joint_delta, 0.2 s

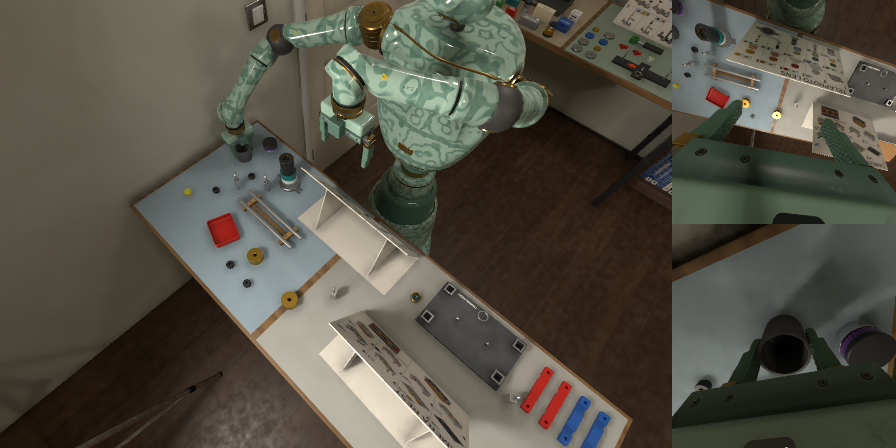R joints 70 60 -110 57 119 -58 -71, 429 -547 816, 0 0 -100, -99 15 0, 59. L joints 127 3 -101 64 164 -120 101, 476 -3 1294, 0 0 -100, 0 100 0, 110. Torso joints 407. Base. Camera 923 337 1941, -38 -30 -87, -65 76 2

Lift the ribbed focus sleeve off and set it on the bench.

R499500500500500501501514 B500500500
